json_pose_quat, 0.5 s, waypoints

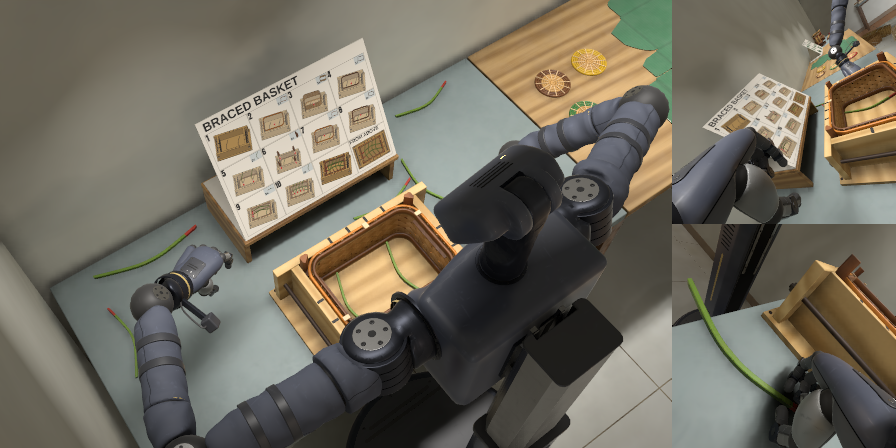R 299 -299 757, 0 0 -100, -29 96 0, 9, tips 17 30 106, 18 64 108, 6 43 74, -10 40 66, -21 39 60. L 439 315 1022, 14 -28 -95, -40 86 -31, 22, tips 15 -21 124, 15 -73 125, 6 -43 74, -10 -41 66, -21 -39 59. Base. Camera -274 554 2410, 42 -30 -86, -59 -81 0
{"right": {"position": [0.299, -0.299, 0.757], "rotation": [0.000, 0.144, -0.990, -0.001], "gripper": 0.009, "thumb": [0.017, 0.030, 0.106], "index": [0.018, 0.064, 0.108], "middle": [0.006, 0.043, 0.074], "ring": [-0.010, 0.040, 0.066], "little": [-0.021, 0.039, 0.060]}, "left": {"position": [0.439, 0.315, 1.022], "rotation": [0.037, -0.215, 0.964, -0.153], "gripper": 0.022, "thumb": [0.015, -0.021, 0.124], "index": [0.015, -0.073, 0.125], "middle": [0.006, -0.043, 0.074], "ring": [-0.010, -0.041, 0.066], "little": [-0.021, -0.039, 0.059]}, "base": [0.000, 0.000, 0.000]}

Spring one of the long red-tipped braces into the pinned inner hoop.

{"right": {"position": [0.300, -0.299, 0.756], "rotation": [-0.001, 0.144, -0.990, 0.000], "gripper": 0.002, "thumb": [0.017, 0.035, 0.106], "index": [0.018, 0.059, 0.108], "little": [-0.022, 0.039, 0.060]}, "left": {"position": [0.439, 0.316, 1.022], "index": [0.015, -0.072, 0.125], "middle": [0.006, -0.044, 0.074], "little": [-0.022, -0.039, 0.059]}}
